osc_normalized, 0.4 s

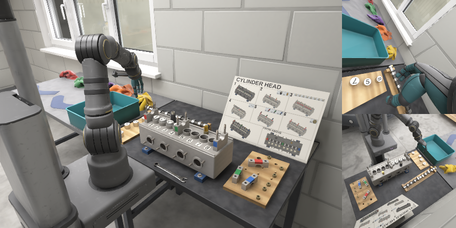R 443 275 1003, 0 -1 -100, 86 51 -1, 50, tips 13 8 105, 21 70 105, 5 70 105. Base. Camera -276 -609 1433, 66 61 -44, 66 -75 -5

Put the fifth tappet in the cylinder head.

[0.033, 0.275, -0.476, 0.010, -0.005, 0.076, -0.24, 0.000, 0.000, 0.000, 0.000, 0.000, 0.000, 0.000, 0.000, 0.000, 0.000, 0.000, 0.000]
